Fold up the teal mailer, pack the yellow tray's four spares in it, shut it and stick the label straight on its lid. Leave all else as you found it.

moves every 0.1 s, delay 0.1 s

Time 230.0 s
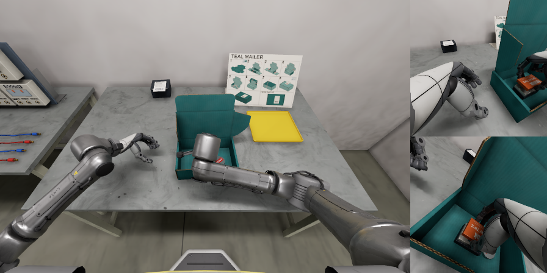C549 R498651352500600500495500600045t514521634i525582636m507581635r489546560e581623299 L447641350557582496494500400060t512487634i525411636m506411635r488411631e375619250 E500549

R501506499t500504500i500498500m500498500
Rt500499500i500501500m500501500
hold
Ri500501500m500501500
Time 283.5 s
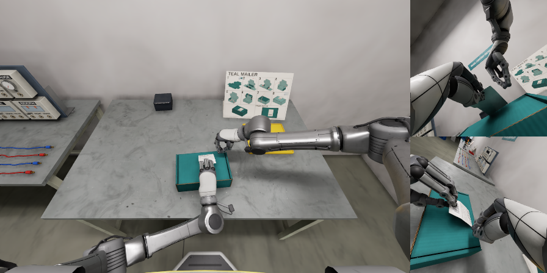C549 R520660366488599500410490543000t518547633i526557636m507555634r489545565e617577313 L505659346490540591504591460000t518455634i524442635m507443636r489447630e431645257 E500549

R491505499 L500513491496500500500t496492497
R492505499 L500511491494500500500t496491497
R495502499500500500500 L500507493495500499500t496491497
R497500499 Lt496491497
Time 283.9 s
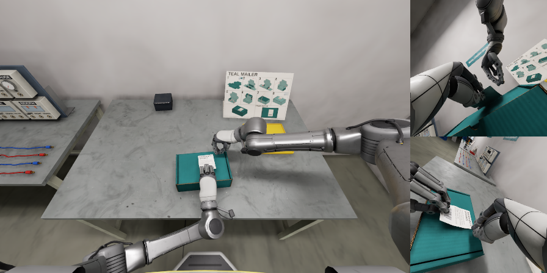C549 R518662366488599499410490543000t518547633i526557636m507555634r489545565e615579314 L505664342490546588505589454000t518455634i524442635m507443636r489447630e432646254 E500549

Lt496492497
Lt496492497
R498499499 Lt496492497
R485500497 Lt496491497
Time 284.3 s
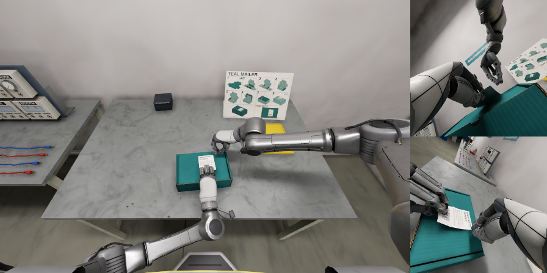C549 R517662366488599499410490543000t518547633i526557636m507555634r489545565e614579314 L505664342490547588505588454000t518455634i524442635m507443636r489447630e432646253 E500549

R470503496 Lt496491497
R464509496 Lt496491497
R467515496 Lt496492497
R479520496 Lt496492497
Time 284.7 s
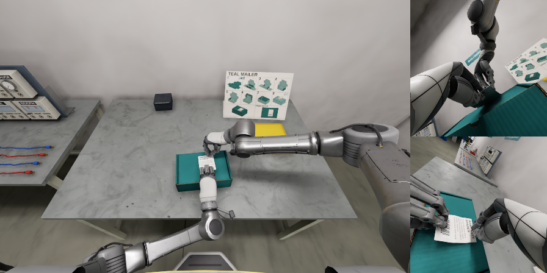C549 R505666365489599499410490543000t518547633i526557636m507555634r489545565e606588316 L505664342490547588505588454000t518455634i524442635m507443636r489447630e432646253 E500549

R492521497 Lt497493498i500504499
R500514498 Lt499497499i500502499m500501499
Rt501505498i499495499m500498499 Lt500500499i500499500m500499500
Rt504517492i497489495m499492496 Lt500500499r500499500
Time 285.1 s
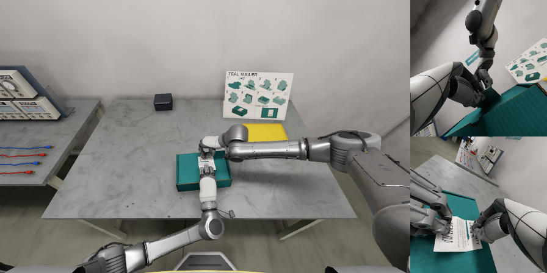C549 R502670365488599500410489543000t518548633i527557636m507555634r489545565e603592316 L505665343490547588505588454000t517456634i525443635m507442636r489447630e432646254 E500549

Rt506529485i495483492m498486492r500500499 Lt500501500i500498500m500499500r500498500
Rt506530484i494482491m498486492r500501497 Li500498500m500499500r500498500
Ri494483492 Lt500503500i500497500m500497500r500497500
Rt506527486i493484493m498492495r500501497 Lt499507500i500493500m500492500r500492500
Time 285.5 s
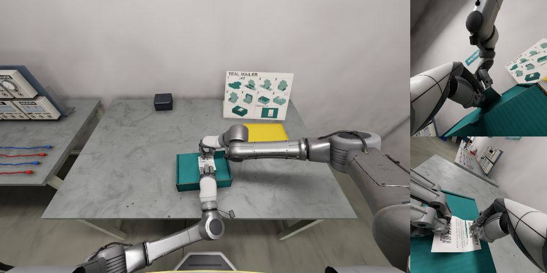C549 R502670365487599500410489543000t519551632i526556635m507549631r489546563e603592316 L505665343490547588505588454002t517458634i525440635m507441636r489444630e432646254 E500549

R502508498500500499500t503528485i494482492 Lt499509500i500493501m500492500r500491500
Rt503528485i498478490 Lt499507500r500491501
Rt503527485i495480491r500501499 Lt499506500
Rt502524487i492485493m498493496 Lr500497501
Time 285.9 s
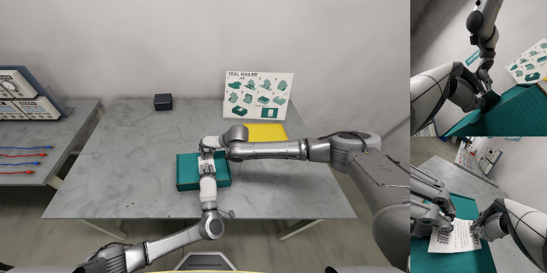C549 R502670365487599500410488543000t519552632i528555635m507549631r489546561e603592316 L505664343490547588505588454018t516468634i525433636m507433636r489434631e432646254 E500549

Rt504518491i495488495m498496498r500501498
Rt502512494i498489496m498499500r499501498 L500499497t500499499m500500499
Rt501504498i501492498m499503502r499501498 L500499495
R501508499t499495500i500498499m500506503 L500498494t501497500
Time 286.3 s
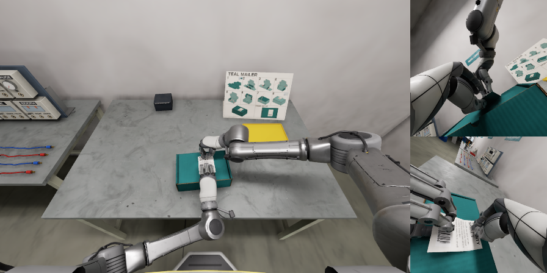C549 R502670365487599500410488543000t519551632i527556636m505549632r489548559e603592316 L505665342490547588505588454020t515470634i525433636m507433635r489433631e432646254 E500549

Ri500499500r500499501 L501497492t501496499
Rt502508496i498494497m500501500r501498504 L501497490
Rt504521490i496488495m500494497 L502497490t501495499
Rt506529485i494485492m499491494r500499502 L502496490
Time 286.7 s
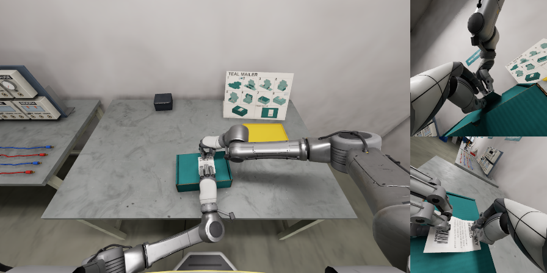C549 R502670365487599500410488543000t519550631i527555635m506549632r489546562e603592316 L505664340490546588505589454019t515468634i525433636m507433635r489433631e432646252 E500549

Rt506527486r500501499 L502496489t501495499
Ri494483492 L503493483t501495499
Rm498494496 L503490478
Ri496480491r500500499 L502491482t501496499
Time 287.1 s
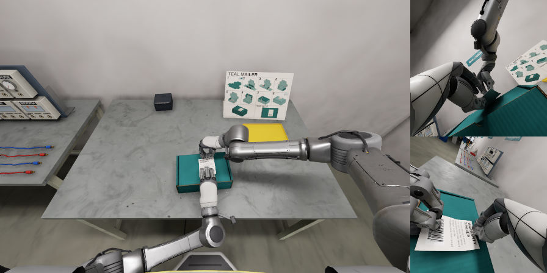C549 R502670366487599500410488543000t519553631i529556636m507549631r489547561e603592316 L506662334490547588505588454014t516464634i525433636m507433635r489433631e431647248 E500549

Rt503526487m498493496
Rt503526487i492483492
Rt505522488i494484493m498494497r500501499 Lt500501500
Rt503513492i495488495m500500501r500501498
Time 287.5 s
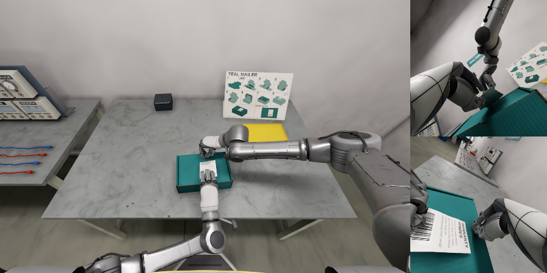C549 R502670366487599500410488543000t520555631i529557636m506544629r489547560e603592316 L506661333490547588505588454013t516463633i525433636m507433635r489433631e431647248 E500549

Rt501503498i496492498m500506504r500501498 Lt500502501
Rt499493501i496498500m501509505r500501498 Lt500502501
Rt498492501i498499500m501509504r500500501
Rt499493501i499499500m501507503r500499503 Lt500501500
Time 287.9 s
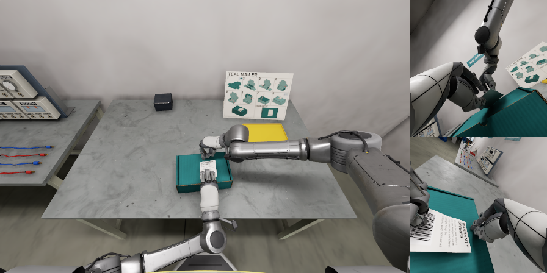C549 R502670366487599500410488543000t519552630i528556636m506549632r489547558e603592316 L506661333490547588505588454016t516465634i525433636m507433635r489433631e431647248 E500549

Rr500498505 L499500501t500501500
Rt499495501i500501500r500498504
Rr500499503
Rt499495501r500499502
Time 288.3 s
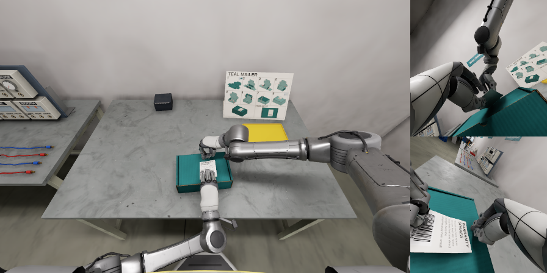C549 R502670366487599500410488543000t519550630i528555636m506550632r489545563e603592316 L506661333490547588505588454016t516466634i525433636m507433635r489433631e431647248 E500549

Ri500502500 L499500500
L499501502
Rt499494501i501502501m500505503 L499502504
Ri501502501 L499502505
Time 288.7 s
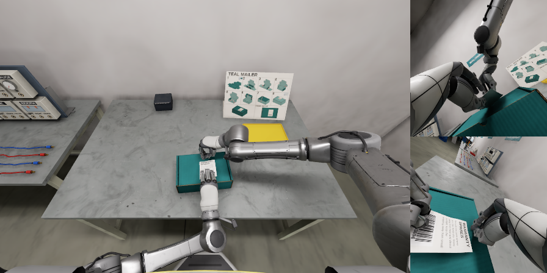C549 R502670366487599500410488543000t519550629i528556636m506551632r489544565e603592316 L506661334490547588505588454016t516466634i525433636m507433635r489433631e431647249 E500549

L499502504
hold
hold
Li500502499m500501500r500502500
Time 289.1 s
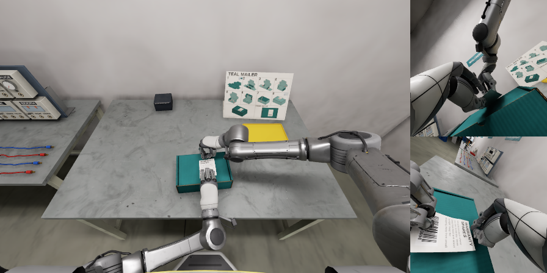C549 R502670366487599500410488543000t518547630i528555636m506551633r489544565e603592316 L506662335490547588505588454016t516466634i525433636m507433635r489433631e432647249 E500549

Li500506499m500504500r500505500
Li500505500r500505500
Li500504500m500504500r500505500
Ri500501501 Li500504500m500504500r500505500
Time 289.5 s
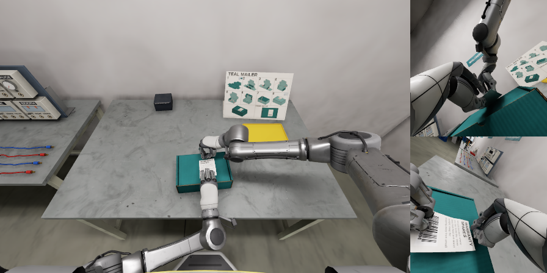C549 R502670366487599500410488543000t518546630i528556636m506551633r489544565e603592316 L506662335490547588505588454012t516466634i525439635m507437635r489438631e432647249 E500549

Li500505500m500504500r500505500
Lm500505500r500505500
Li500504500m500505500
Rt500499501i500501500 Lt500498500i500501500m499500500r500502500
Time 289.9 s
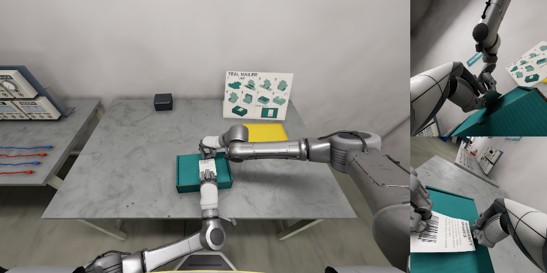C549 R502670366487599500410488543000t518546630i528555636m506552633r489544565e603592316 L506662335490547588505588454006t516466634i525443636m507443635r489444632e431647249 E500549

Rm501503502 Lt501494499i500502499m500499500r500503500
Lt501491497i499503498m500500499
Lt501492497m500501499
Lt500494498i499503499m500502499r500502500
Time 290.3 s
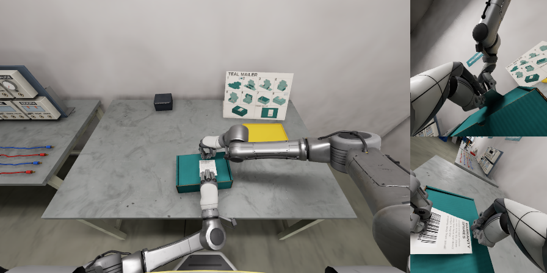C549 R502670366487599500410488543000t518546630i528555636m506552633r489544565e603592316 L506662335490547588505588454000t517459632i524446634m507443634r489447632e432647249 E500549

Lt500496500
Ri499500500 Lt500497500i500504499
Lt500496499
Ri499499500 Lt500496499m500502500
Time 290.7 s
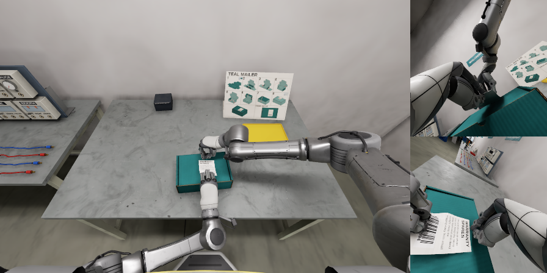C549 R502670366487599500410488543000t518546630i528556636m506552633r489544565e603592316 L506662335490547588505588454000t517459633i525446634m507443634r489448632e432647249 E500549

Lt500496499
Lt500496499
R502506499 Lt500495499m499503499
R502498499 Lt500495499i499504499
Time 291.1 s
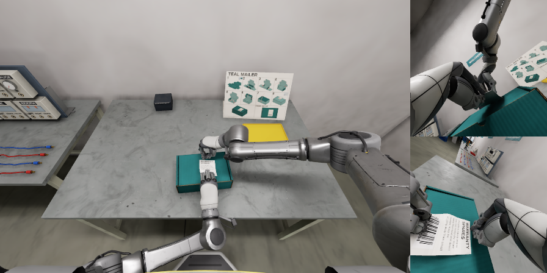C549 R502670366487599500410488543000t518546631i527555636m507552633r489544565e603592316 L506662335490547588505588454000t517459633i525447634m507443635r489448632e432647249 E500549

R504487498 L499499500t500495499
R511478498 L500496501500498499500t500494498
R517476496i499498499 L501494503501496498500t500494498i499505499
R514484496t498490502i500501500r500499507 L502496505501494497500t500494498
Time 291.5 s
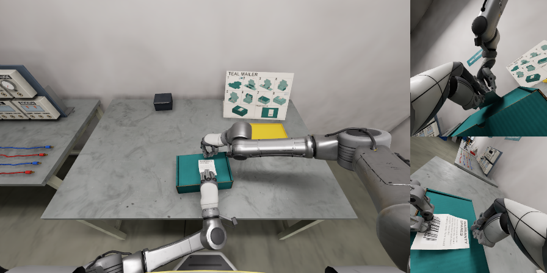C549 R507663364488599500410489543000t518545631i527555636m507554635r489544565e609587315 L506661336489547588508588454000t517459634i525447635m506444635r489448632e433647248 E500549

Ri500501500 L503500507500494496500t500494498
Rt499493501 L502505507500495497500t500493498m500503499
Rt499497500i500499500 L500508506500496498500t500493498
Rt500499501i499499500 L499507502t500493498
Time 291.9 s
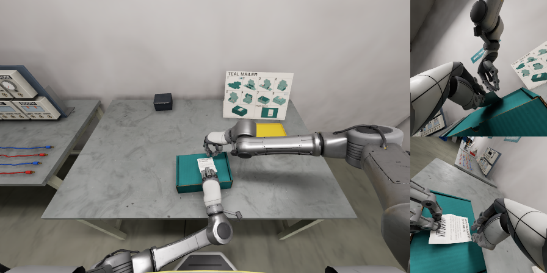C549 R508662364488599500410489543003t516536632i527556636m507554635r489543572e610585315 L507663339484547587515588455000t517460634i525448635m506445635r489448632e440647250 E500549

L499504499t500492498
L500502498t500492498
Rt500502501 Lt500493498
Rt500503501 Lt500493498
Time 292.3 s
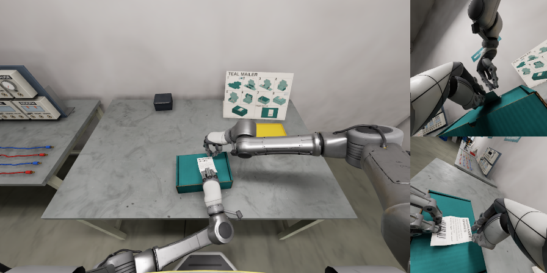C549 R508662364488599500410489543003t516536634i526555636m507554635r489543572e610585315 L507664339484547587516588455000t517459634i525447635m506445635r489448632e440647250 E500549

L499499500t500493498
Rt501505500 Lt500493498
Rt501506500 Lt500493498
L499499498t500493498
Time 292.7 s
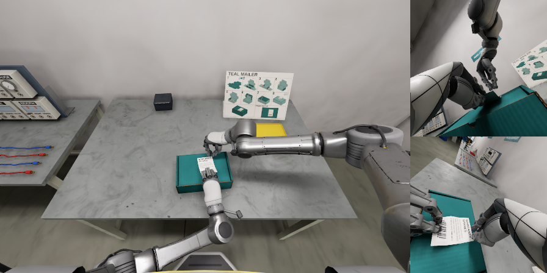C549 R508662364488599500410489543000t517541634i526555636m507554635r489543572e610585315 L507664339484547587515588455000t517459634i525447635m506445635r489448632e440647250 E500549

Rt501505500 Lt500493498
Rt500505498i499497498m500498499r500500499 Lt500493498i499505498
Rt502518493i497491496m499491496r500500497 Lt500493498
Rt503524489i496488494m499489494 Lt500493498
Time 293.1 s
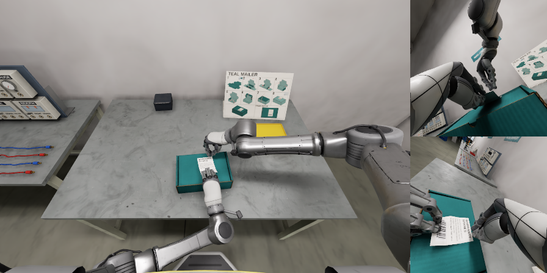C549 R508662364488599500410489543000t518545634i526554635m507553634r489544570e610585315 L507664339484547587515588455000t517459634i525448635m506445635r489448632e440647250 E500549

Rt501514495i498493497m499494497r500500497 Lt500493498
R498502498t500504499i499497499m499499500r500500497 L499499499500501500500t500493498
R495507496500501500500t500500499i500499500m499501501r500500497 L498499499500502500500t500493498
R493511494t500500499r500500497 L498500499501503500500t500493498e492499506
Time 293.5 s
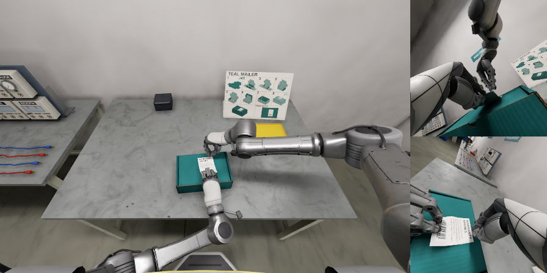C549 R507663364488599499411489543000t518545634i526555636m506553635r489544566e609587314 L507664339485547587515588455000t517459634i525448635m506445635r489448632e439647250 E500549

R493512495501501499500m500501500r500501498 L498500499501504500500t500493498e491498506
R494512496 L498499499500503500500t500493498e492499504
R496512497 Lt500493498
R499511498 Lt500493498
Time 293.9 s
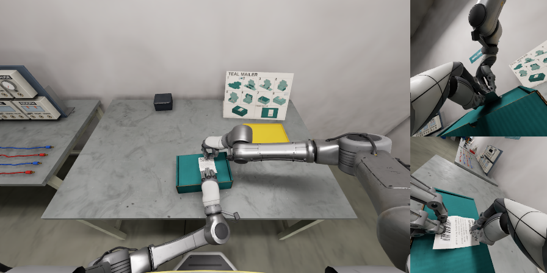C549 R505669362489599500411490544000t518544633i526555636m506553634r489544564e607592313 L507664339488547588513588455000t517459634i525448635m506445635r489448632e436647251 E500549

R500511499i499498499m500499500r500500501 Lt500493498
R500510499t500507498i499496498m500498499 Lt500493498
R500511499t502520493i497490496m499492496 Lt500492497
Rt504531485i495484492m499487492r500501499 Lt500492497
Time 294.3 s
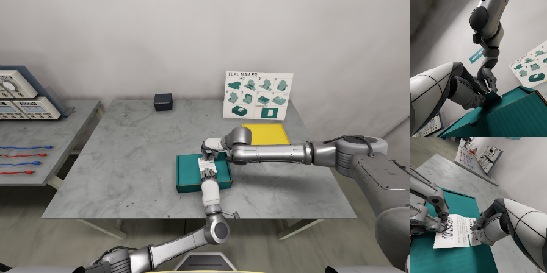C549 R505670363488599501411489544000t518545633i526554635m506552634r489544565e606593314 L506664340488547588513588455000t517460634i525448635m506445635r489448632e436647252 E500549

Rt504531484i495484492m499487492r500501497 Lt500491497i498505498
Rt503529485 Lt500495499i499503499m500501500
Rt503526486i493487494m500496498r500501497 Lt500500501i500501500m500499500
Rt503526486 Lt500501500i501500500r500499500
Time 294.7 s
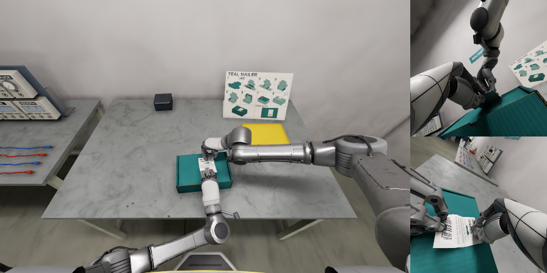C549 R505670364488599501411489544000t519550632i527553635m505542628r489546562e606593314 L506664339488547588513588455000t517460634i525447635m506445635r489448632e436647252 E500549

Rt503526486r500501498 Lt500501500i500498500m500499500
Rt503526486i493485493 Lt500501499i501495501m500498500r500498500
Rt503526486 Li500497500m500498500r500498500
Rt503526486i493486493 Lt499504499i501493500m500495500r500495500
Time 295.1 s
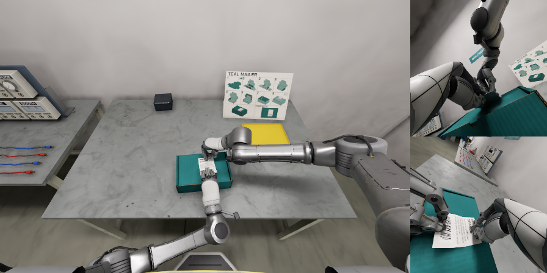C549 R505670364488599501411488544000t519551631i529552634m505542629r489547560e606593314 L506664339488547588513588455000t516462634i525448635m506443635r489447632e436647252 E500549

Rt502523488i493488495m500499499r500500499 Lt499509500i501484499m500490500r500492500
Rt503514493i495493497m500502501r500501498 Lt498510500i500483500r500487500
Rt501506496i496496498m501506503r500501498 Lt499508500i500489500m500494500r500489500
Rt500497500i498501500m501509505r500501498 Li500497501
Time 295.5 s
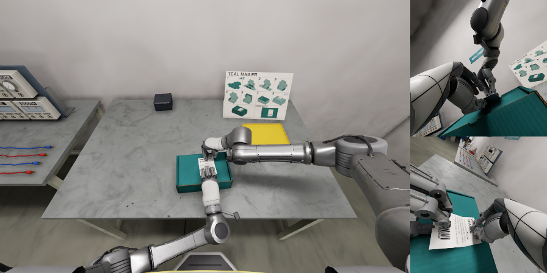C549 R505670363487599500411488544000t519550632i528553635m505544629r489547559e606593314 L506664339488547588513588455023t515472634i525431635m506433635r489434631e436647252 E500549

Rt499495500i499502501m501509505r499500500
Rt499495500i500502501r500499503 Li500501500
Rr500498505 Lt500499500
Rt499497500i501503501r500498505
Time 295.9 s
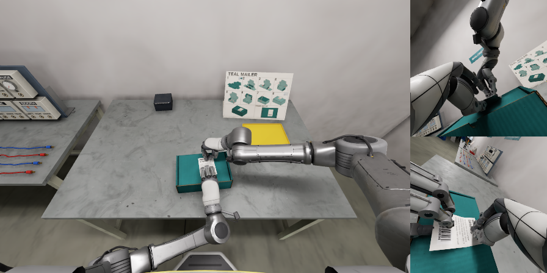C549 R505670363487599500411488544000t518546631i527552635m506546631r489546561e606593314 L507664340488547588513588455024t515473634i525432635m506433635r489432632e436647252 E500549

Rt499497501i501504502 Lt500498500
Rt499497501i502504502r500499502 Lt500498500
Rt499496501i502505502m500508504 Lt500498500
Lt500498500
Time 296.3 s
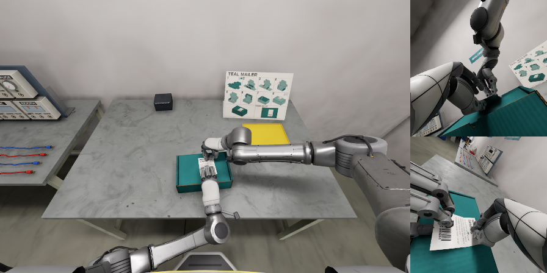C549 R505670363487599500411489544000t518545631i527552635m506546631r489544564e606593314 L506664339488547588513588455022t515471634i525432635m506433635r489432632e436647252 E500549

Rt501503499i500502500m500505503r500500501 Lt500498500
Rt503516493i498496497m499496498
Rt506528486i496489494m499490494r500501499 L499500498
Rt506528487r500501497 L499500496
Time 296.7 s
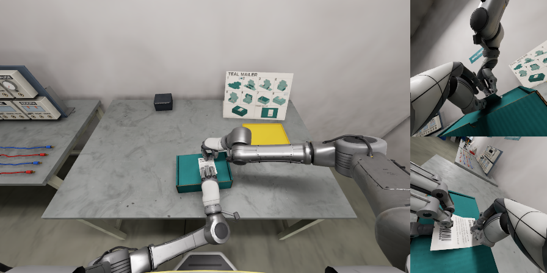C549 R505670364488599501411489544000t519548630i528552634m505547631r489545565e606593314 L507664339488547588513588455021t515470634i525432635m506433635r489432632e436647252 E500549

L499499495
Rr500501497 L500498494t500499500
Ri493489495m499496498 L500498493
L500498492
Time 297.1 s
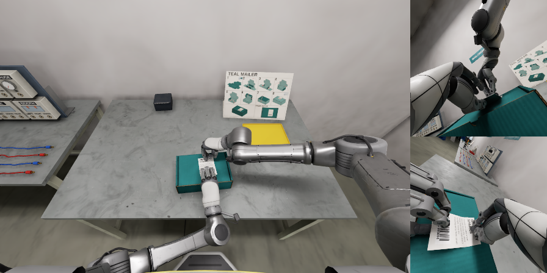C549 R505670363487599500411488544000t519552630i529552634m506544629r489546561e606593313 L507664338488547588513588455021t515470635i525432635m506433635r489432632e436647251 E500549

Rt504520489i494489495m499497498r500501498 L500497491
Rt503512494i496492497m499501500r500501497 L500497493t500499500
Rt501504498i497496499m499504503 L500498494t500499500
Rt499495501i498502501m500508505r500501498 L499499495t500498500
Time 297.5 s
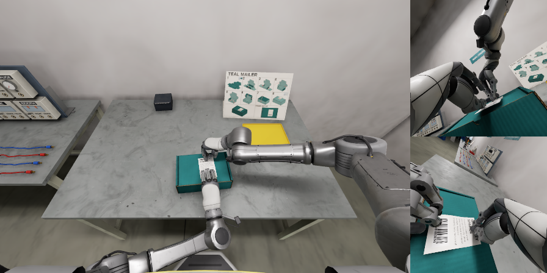C549 R505670363487599500411488544000t519551630i529552635m505545630r489547558e606593314 L507663335488547588513588455020t515469634i525432635m506433635r489432632e436647249 E500549

Rt499492502i499503502m500508505r500500501
Rr500499503
Rt499495501i501503501r500498505 L499500500t500499500
Rt499495500r500498505
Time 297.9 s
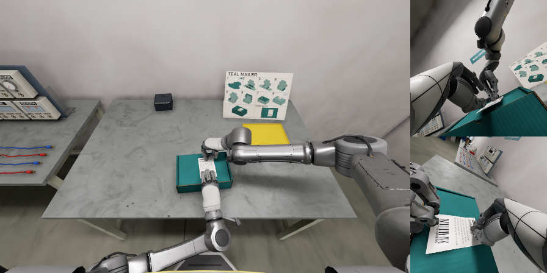C549 R505670363487599500411488544000t518547631i527553635m505548632r489546561e606593314 L507663334488547588513588455018t516467634i525432635m506433635r489432632e436647249 E500549

Ri501504501
hold
Rt499496501r500500501 L499500501
Rt499496501i502505502
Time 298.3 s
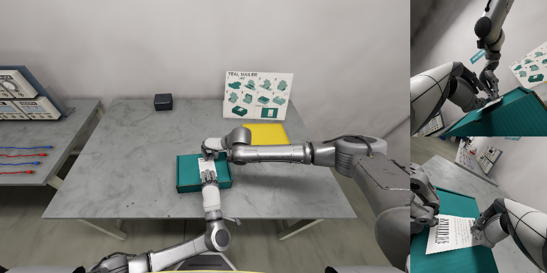C549 R505670363487599501411488544000t518545630i527553635m505549632r489545564e606593314 L507663334488547588513588455018t516466634i525432635m506433635r489432632e436647249 E500549

hold
hold
R501499500496500501500 L499494490t499503500i500496500m500496500r500496500
R499491500493499502500 L498487480t499507500i500493500m500492500r500493500
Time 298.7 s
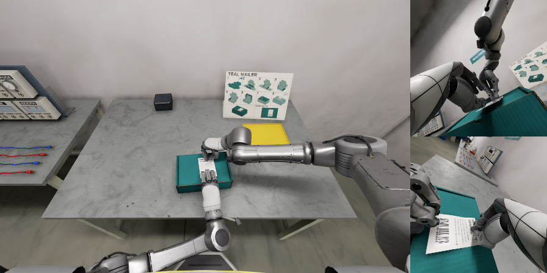C549 R505670363487599498411489544000t518543630i528555636m505550633r489545565e606592314 L507662333488547587513588455019t516467634i525432635m506432635r489431632e435647248 E500549

R489490498i500501501 L496483476t498510500i500490500m500490500r500490500
R482495493t502512496i497493497m500495497r500500501 L494482476t498511499i500489500m500489500r500489500
R486507493500500500500t505524490i495486494m500489493r500500499 L489483478t498511499i500489500m500489500r500489500
R494515497t506528487i495486493m499487492r500501498e490507501 L483484482t498511500i500489500m500489500r500489500
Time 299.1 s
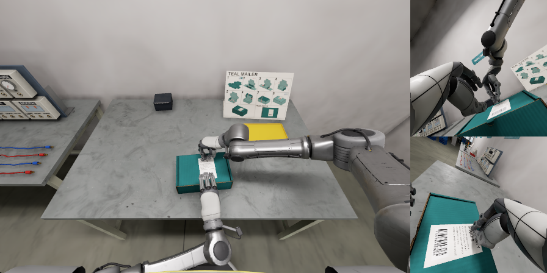C549 R500669361486599494411490544000t518546630i527552635m506549633r489545565e603591316 L505655323488547587513588454045t514479634i525418635m506419635r489418632e431648240 E500549

R498513499t504519492i497492496m500493496r500501497 L480485488
R501505499t502509496i497498498m500501501r500501497 L477486491
R503497499t500500499i498502500m500506504r500501497 L476487492
R506490499t499492502i499503501m500508505 L476487492
